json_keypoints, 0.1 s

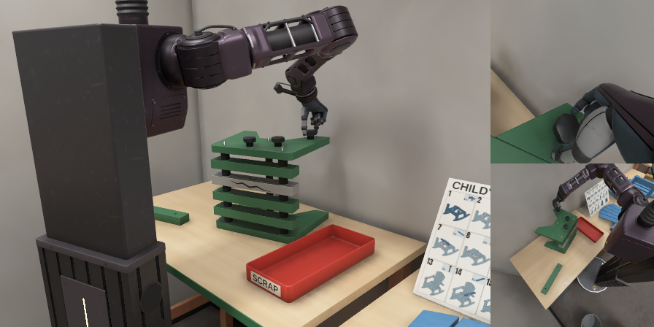R 582 -190 1043, -7 2 -100, 98 -18 -7, 34, tips 12 7 104, 12 71 105, 6 36 61, -8 34 52, -18 33 47. Base. Camera -635 -665 1290, 83 49 -26, 50 -87 -4
{"arm": {"points": [590.5, -191.8, 1162.3, 555.5, -184.7, 1044.6, 608.7, -194.3, 1040.7], "thumb": [12.2, 6.7, 104.5], "index": [12.4, 71.0, 105.1], "middle": [5.5, 36.0, 60.9], "ring": [-8.1, 34.1, 52.2], "little": [-18.1, 32.5, 47.2]}, "base": [0.0, 0.0, 0.000]}

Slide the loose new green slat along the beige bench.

{"arm": {"points": [590.6, -191.7, 1162.3, 555.3, -184.6, 1044.6, 609.2, -194.3, 1040.7], "thumb": [12.3, 6.2, 104.5], "index": [12.4, 71.3, 105.1], "middle": [5.5, 36.2, 62.6], "ring": [-8.1, 34.1, 55.3], "little": [-17.9, 32.6, 49.6]}}
